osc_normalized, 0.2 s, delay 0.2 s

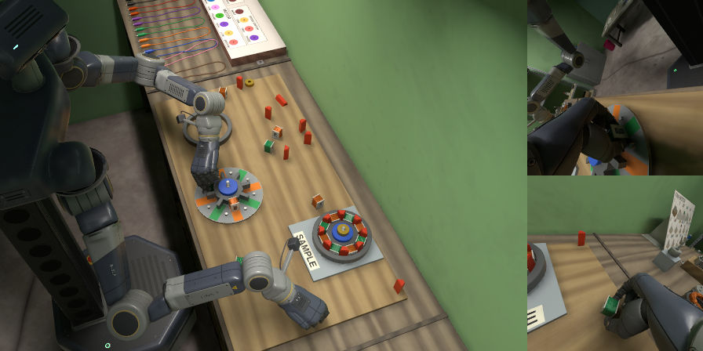R 511 -516 832, 22 16 -96, 59 -81 0, 16, tips 15 25 125, 15 69 126, 7 43 74, -10 40 66, -21 38 59. L 386 -64 841, 22 -24 -94, 71 71 -2, 11, tips 17 -28 124, 16 -63 126, 6 -45 62, -10 -43 56, -22 -42 51. Base. Camera 221 -947 2011, 21 58 -79, 94 -34 0

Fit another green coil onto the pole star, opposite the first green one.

[0.001, 0.003, 0.000, 0.000, 0.000, 0.000, 1.00, 0.005, 0.026, -0.011, 0.006, -0.028, -0.011, 0.000, 0.000, -0.007, 0.000, 0.003, -0.006, 0.000, 0.000, 0.000, -0.003, 0.003, 0.006, 0.000, 0.000, 0.000, 0.63, -0.001, 0.022, 0.001, -0.002, -0.017, 0.001, 0.000, 0.000, 0.000, 0.000, 0.000, 0.000, 0.000, 0.000, 0.000, 0.000, 0.000, 0.000]
